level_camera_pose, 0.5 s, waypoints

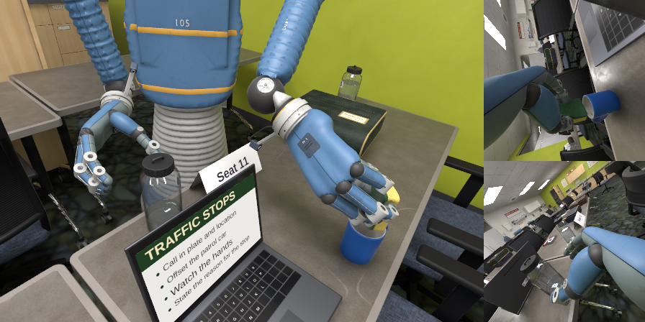R -242 432 572, 70 42 -58, -64 0 -77, 120, tips 26 1 198, 37 147 200, 7 147 199, -22 149 194. L 298 382 439, 88 47 0, 0 0 100, 45, tips 26 -36 198, 42 -106 200, 11 -107 201, -18 -65 104. Camera 559, 4 57 82, 100 -7 0
R439608393570542442436500423120t500500500i500500500m500500500r500500500 L575595360588547500500500600045t500500500i500500500m500500500r500500500

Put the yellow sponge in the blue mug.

Rt501499500 L575606360588547499500500600030t500495500i500502499m500503499r500500499
